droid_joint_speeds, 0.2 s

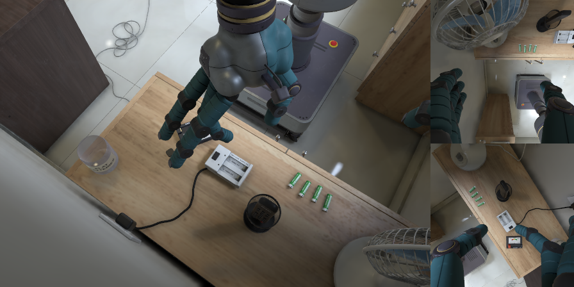R joints -37 62 -31 73 24 44 38, 837 159 267, 17 23 -96, 83 -55 2, 73, tips 0 -54 232, 37 164 207, 0 47 235, -37 164 207. L joints 15 31 -9 80 -16 62 74, 701 532 357, 0 0 -100, 0 -100 0, 202, tips 0 120 232, 37 -117 234, 0 -117 234, -37 -117 234. Torso joints 203. Camera 1111 260 850, -32 -21 -92, -56 83 0

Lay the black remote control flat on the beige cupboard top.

[-0.33, 0.17, -0.28, 0.05, 0.22, -0.33, 0.97, 0.75, 0.000, 0.030, -0.003, 0.000, -0.016, 0.016, 0.000, -0.031, -0.008, 0.000, -0.017, 0.016, 0.00, 0.00, 0.00, 0.00, 0.00, 0.00, 0.00, 0.00, 0.000, 0.000, 0.000, 0.000, 0.000, 0.000, 0.000, 0.000, 0.000, 0.000, 0.000, 0.000, 0.000]
